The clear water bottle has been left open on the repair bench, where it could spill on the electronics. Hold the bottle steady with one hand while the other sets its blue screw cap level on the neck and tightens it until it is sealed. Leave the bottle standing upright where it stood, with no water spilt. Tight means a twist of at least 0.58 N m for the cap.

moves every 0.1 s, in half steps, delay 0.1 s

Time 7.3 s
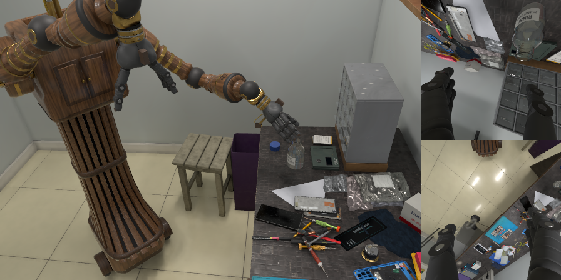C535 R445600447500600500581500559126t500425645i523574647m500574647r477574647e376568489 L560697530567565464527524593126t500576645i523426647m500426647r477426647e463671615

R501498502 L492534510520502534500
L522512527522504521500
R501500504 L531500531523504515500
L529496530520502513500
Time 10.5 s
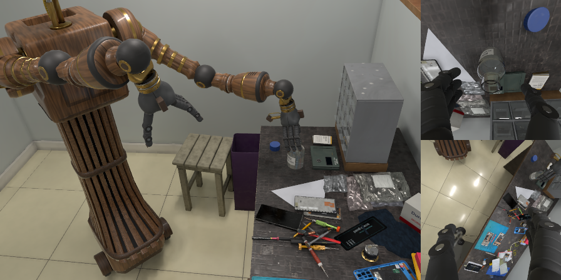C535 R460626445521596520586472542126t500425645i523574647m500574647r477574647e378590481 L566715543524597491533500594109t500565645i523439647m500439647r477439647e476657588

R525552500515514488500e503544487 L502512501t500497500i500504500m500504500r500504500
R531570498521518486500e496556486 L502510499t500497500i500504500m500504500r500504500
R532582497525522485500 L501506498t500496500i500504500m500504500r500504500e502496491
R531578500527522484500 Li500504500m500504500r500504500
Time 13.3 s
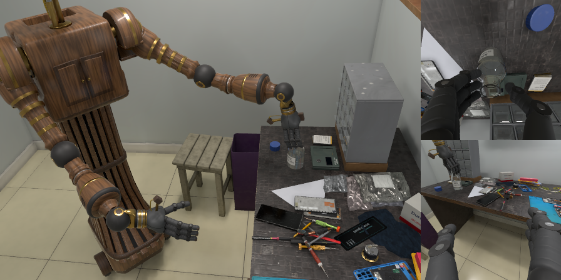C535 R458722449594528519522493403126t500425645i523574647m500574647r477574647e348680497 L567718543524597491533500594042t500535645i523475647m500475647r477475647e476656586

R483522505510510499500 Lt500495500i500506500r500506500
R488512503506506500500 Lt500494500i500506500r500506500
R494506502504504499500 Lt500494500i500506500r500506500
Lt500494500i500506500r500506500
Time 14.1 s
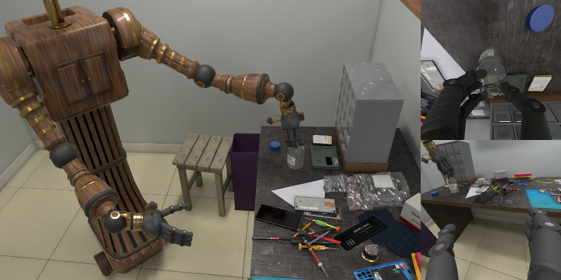C535 R455726450596525514515500401126t500425645i523574647m500574647r477574647e344684501 L567718543524597491533500594034t500527646i523484648m500475647r477488647e476656586

Lt500494498i500505498m500503499r500502499
Lt500489497i500507498m500505499r500503498
hold
Li500508498m500505499
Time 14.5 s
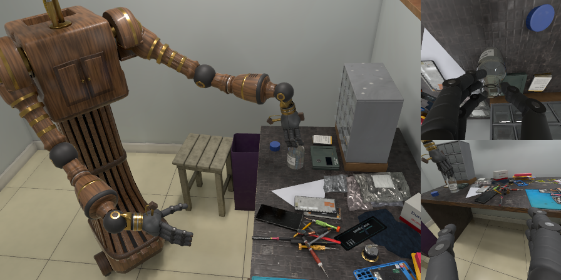C535 R455726450596525514515500401126t500425645i523574647m500574647r477574647e344684501 L567718543524597491533500594033t500526645i523484647m500475647r477489647e476656586

Rt500501500i500499500m500499500r500499500 Lt500490497r500504498
Rt500510500i500490500m500490500r500490500 L500494500t500489497i500509497m500506499
Rt500512500i500488500m500488500r500488500 L500486500t500488496m500506498
Rt500511500i500489500m500489500r500489500 L492472494502500499500i500509497
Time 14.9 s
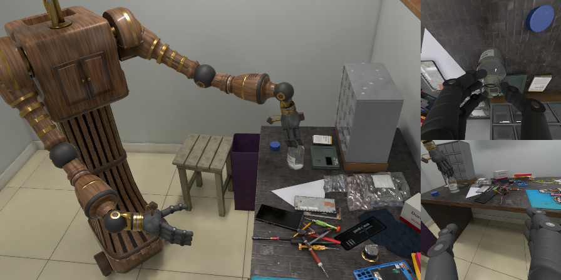C535 R455726450596525514515500401121t500430646i523568647m500568647r477568647e344684501 L567718543524597491533500594032t500525645i523485647m500475647r477490647e476656586

Rt500508499i500490499m500490499r500490499 L483460482502502499500i500505499m500508498r500506498
Rt500507500i500496500m500496500r500496500 L463462464500510500500i500501500
Rt500506500i500496500m500496500r500496500 L445474449500520500500
Rt500499500i500499500m500499500r500499500 L431488438501528502500
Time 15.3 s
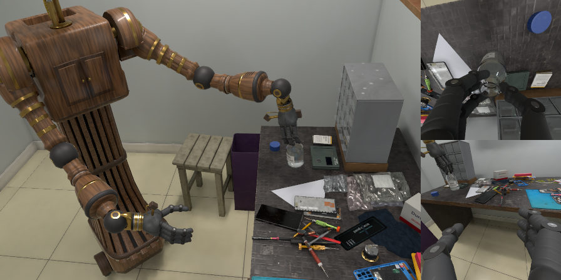C535 R455726450596525514515500401100t500440646i523557647m500557647r477557647e344684501 L561711537524597491538500593031t500524645i523489646m500475647r477490647e475658587

Rt500499500i500496500m500496500r500496500 L425496431501532502500
Rt500501499i500497500m500497500r500497500 L422498426501534502500
Rt500504499i500498500m500498500r500498500 L422496426501532502500
Rt500504500i500499500m500499500r500499500 L420496426501532502500
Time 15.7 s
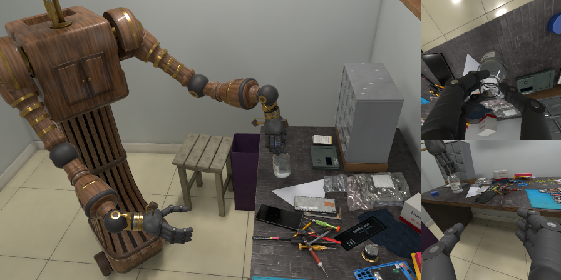C535 R455726450596526514515500401096t500441645i523554647m500554647r477554647e344684501 L545711522520597486559500581031t500524645i523489646m500475647r477490647e468666585

Rt500501500 L420496426501532502500
Rt500502500i500499500m500499500r500499500 L422496426501532502500
Rt500501500i500500499m500500499r500500499 L422496428501534502500
Ri500500499m500500499r500500499 L422496428501534502500i500501500m500509497
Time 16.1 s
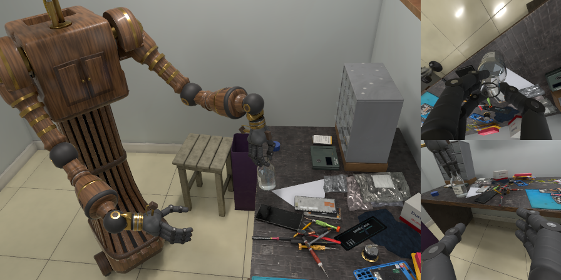C535 R455726450596525514515500401093t500443645i523554647m500554647r477554647e344684501 L527711505515597483577500564031t500524645i523489646m500475647r477490647e461671576

Ri500501500m500501500r500501500 L422496426501532502500
L422496426501532502500
L422496426501532502500
L422496426501532502500
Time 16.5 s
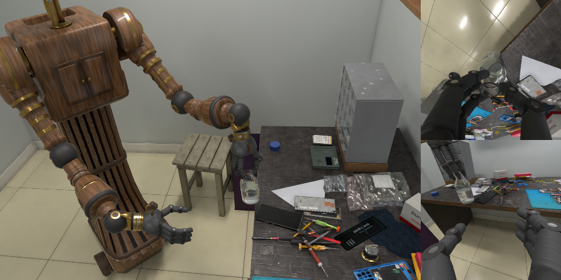C535 R455726450596525514515500401093t500444645i523555646m500555646r477555646e344684501 L510711489509598480591501542031t500524645i523489646m500475647r477490647e452674565

L422496426501532502500
L422496428498532501500
L422496428498532501500
R502498501 L425498431501532502500
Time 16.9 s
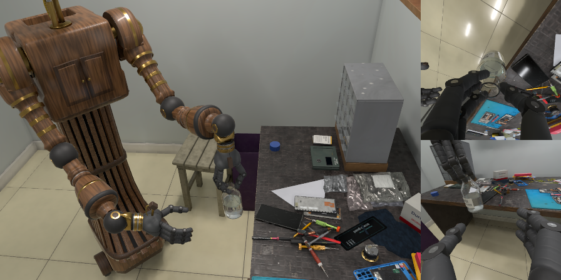C535 R455726450596525514515500401093t500444645i523555647m500555647r477555647e344684501 L493711473502598479598502519031t500524645i523489646m500475647r477490647e442673553

R509500502 L430494434501530502500
R519504503 L439496442500526500500
R529508507 L447496450500520500500
R538510508 L456496460500512500500
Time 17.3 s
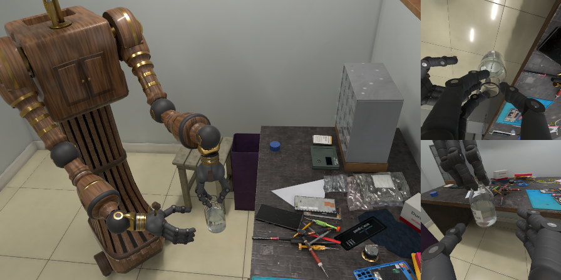C535 R458727450596525514515500401093t500444645i523555647m500555647r477555647e346683500 L478711459497598480600502497031t500524645i523489646m500475647r477490647e434669542

R541510507499500502500 L464494468
R536510505 L476496480
R531508506 L487496489
R522504504 L492496494
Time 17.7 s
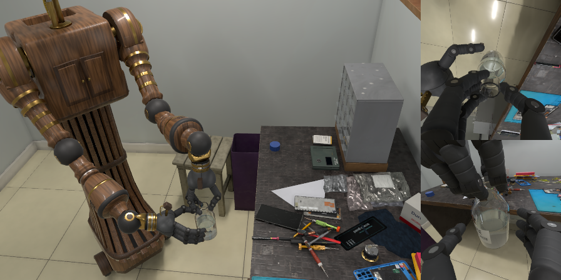C535 R466730451595526514515500401093t500444645i523555647m500555647r477555647e353676495 L472711452497598480600502494031t500524645i523489646m500475647r477490647e430666537

R513502503
Lt500489497i500500501m500510497r500506497
hold
R500498500
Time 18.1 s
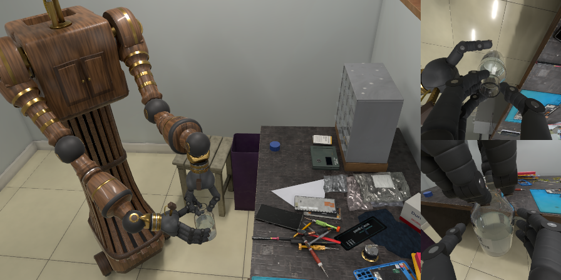C535 R469730452595526514515500401093t500444645i523555647m500555647r477555647e357671491 L471711452497598480600502494031t500524645i523489647m500475647r477490647e430665537

hold
hold
R499500502
hold
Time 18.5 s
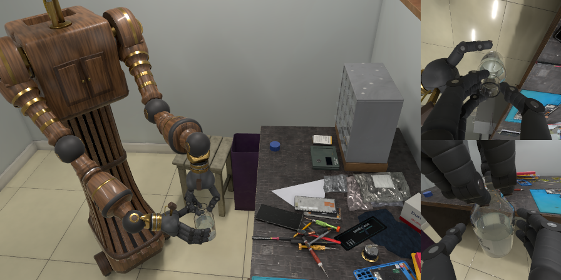C535 R469730452595526514515500401093t500444645i523555647m500555647r477555647e358670491 L471711452497598480600502494031t500524645i523488647m500475647r477490646e430665537

L499494502
R499498502
L499494502
hold
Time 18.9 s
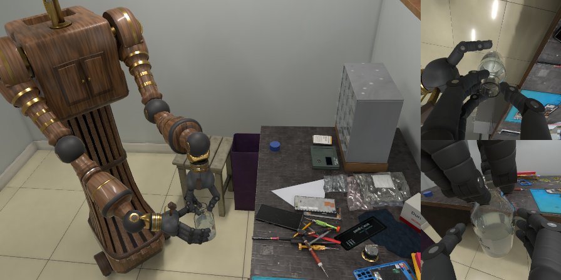C535 R469730452595526514515500401093t500444645i523555647m500555647r477555647e357671491 L471711452497598480600502494031t500524645i523488647m500475647r477490646e430666537

hold
Rt500502500i500498500m500498500r500498500
Rt500505500i500495500m500495500r500495500
Rt500505500i500495500m500495500r500495500
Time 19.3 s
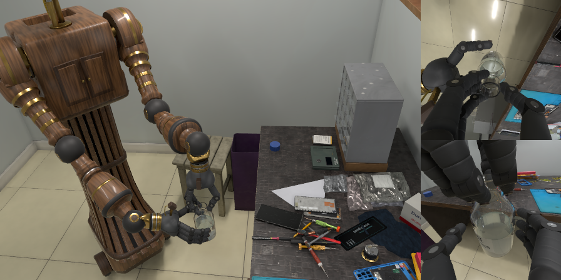C535 R469730452595526514515500401092t500444645i523554647m500554647r477554647e357671491 L471711452497598480600502494031t500524645i523488647m500475647r477490646e430666537

Ri500495500m500495500r500495500
Ri500495500m500495500r500495500
Rt500502500i500495500m500495500r500495500
Rt500503500i500495500m500495500r500495500
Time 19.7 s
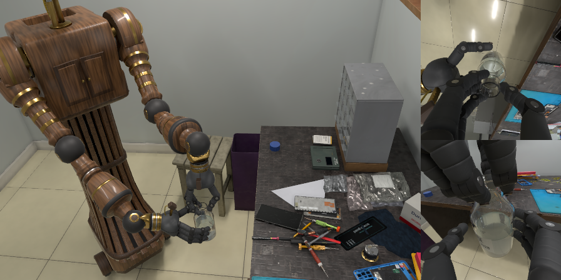C535 R469730452595526514515500401082t500448645i523548646m500548646r477548646e357671491 L471711452497598480600502494031t500524645i523488647m500475647r477490646e430666537

Rt500504500i500495500m500495500r500495500
Rt500504500i500495500m500500501r500499500
Rt500504500i500495500m500501500
Rt500504500i500500501r500501500
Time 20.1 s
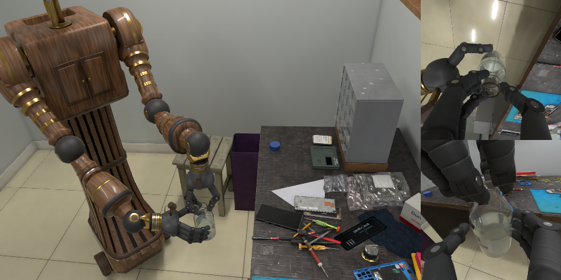C535 R469730452595526514515500401077t500451645i523543647m500546647r477545646e357671491 L471711452496598480600502494031t500524645i523488647m500475647r477490646e430666537

Rt500504500i500501500
Rt500504500i500501500
Rt500504500
Rt500504500
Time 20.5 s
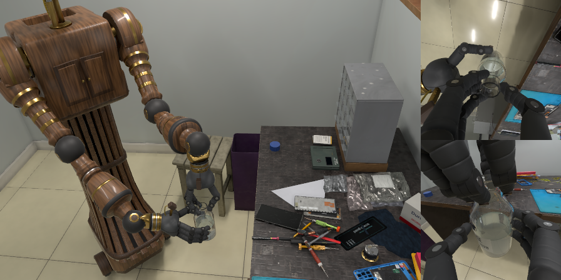C535 R469730452595526514515500401075t500455645i523545647m500547647r477546646e357671491 L471711452496598480600502494031t500524645i523488647m500475647r477490646e430666537

Rt500504500
Rt500504500
Rt500504500
Rt500505500
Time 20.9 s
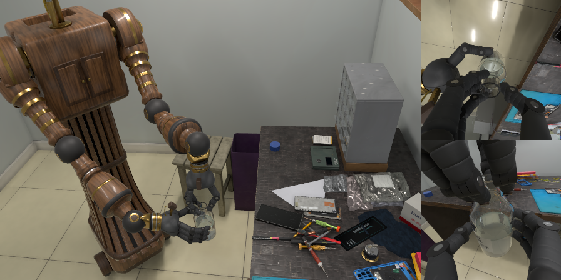C535 R469730452595526514515500401070t500459645i523545647m500547647r477546646e357671491 L471711452497598480600502494031t500524645i523488647m500475647r477490646e430666537

Rt500505500
Rt500505500 Li500501499r500505499
Rt500506499i500496500m500496500r500495500
Rt500517496i500490499m500490500r500489500
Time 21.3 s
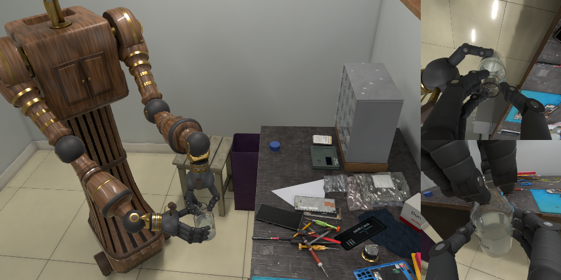C535 R469730452595526514515500401067t500463645i523545647m500547646r477547646e357671491 L471711452497598480600502494031t500524645i523488647m500475647r477490647e430666537

Rt500527492i500484498m500484499r500483499
Rt500528492i500484499m500484499
Rt500529491i500483498m500483498r500482498
hold
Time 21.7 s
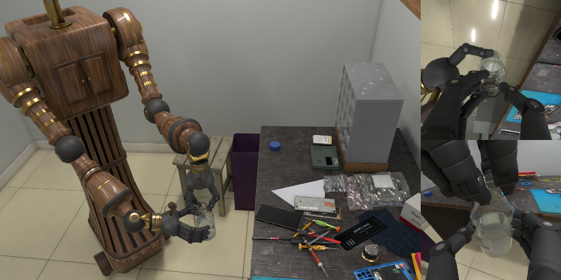C535 R469730452595526514515500401064t500464645i523543646m500545647r477545647e357671491 L471711452496598480600502494031t500524645i523488647m500475647r477490647e429666537

hold
hold
hold
R498496501
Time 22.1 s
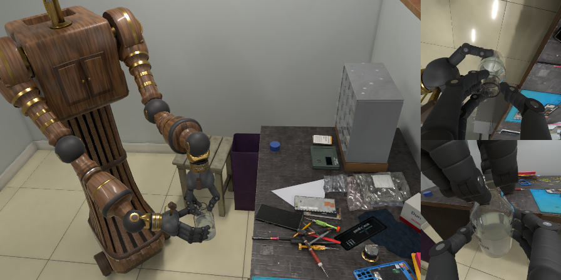C535 R469730452595527514515500401063t500464645i523543646m500545646r477545646e357671491 L471711452497598480600502494031t500524645i523488647m500475647r477490647e429666537

hold
hold
Lt500491497r500505498
Lt500496499i500501500m500504499r500502499
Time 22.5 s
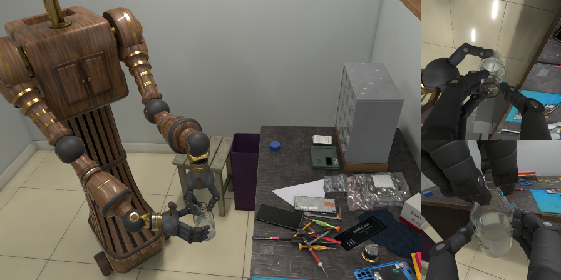C535 R469730452595527514515500401063t500464645i523543646m500545646r477545646e357671492 L471711452496598480600502494031t500524645i523488647m500475647r477490647e429666537

Lt500501500i500499500m500499500r500499500
L500492500t500502500i500498500m500498500r500498500
L500484500t500503500i500497500m500497500r500497500
L501472504t500504500i500496500m500496500r500496500
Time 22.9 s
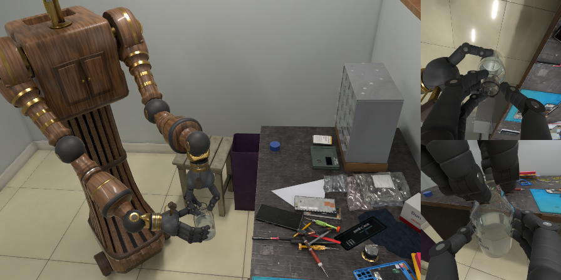C535 R469730452595527514515500401063t500464645i523543646m500545646r477545646e357671492 L471710452497598480600502494035t500525645i523486647m500473647r477488647e430665537

L507460517500498500500t500509499i500484499m500491499r500484499
L517454533502492499500t500516499i500476499m500485499r500477499
L535470559502482501500t500523500i500478501m500479500r500472500
L551490580504472501500t500517500i500479500m500484500r500477500
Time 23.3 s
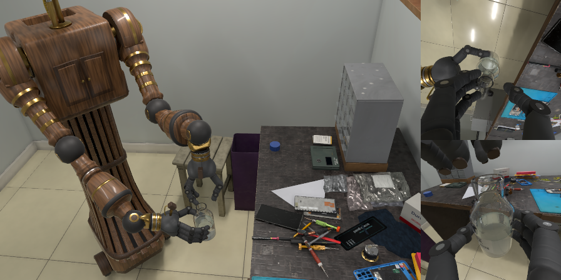C535 R469730452595527514515500401063t500464645i523543646m500545646r477545646e357671492 L474702457498598480600502499056t500535645i523470647m500462647r477471647e431666538

L556506591504466501500t500510500m500493500
L556510591504466501500m500501499
L555514589506466500500
L555516589506466500500m500502500
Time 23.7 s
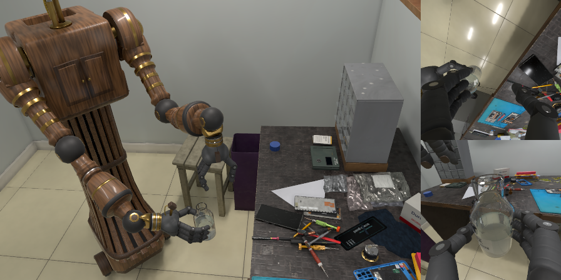C535 R469730452595527514515500401063t500464645i523543646m500545646r477545646e357671492 L487703476502599483597502524078t500548645i523454647m500452647r477454647e437674550

L555518589504466501500
L557520588504466501500
L557520588505466503500
L555518589505468503500
